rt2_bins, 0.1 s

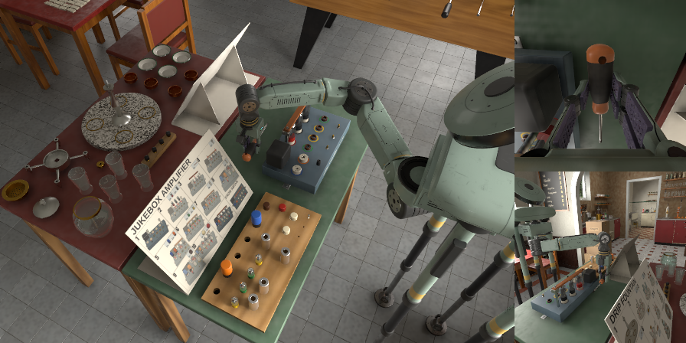R 785 -59 70, 0 -6 -100, 100 5 0, 32. Base. Camera 303 780 1189, 29 -53 -79, -89 -46 -2

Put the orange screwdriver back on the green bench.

0 128 129 115 128 128 128 215 128 128 128
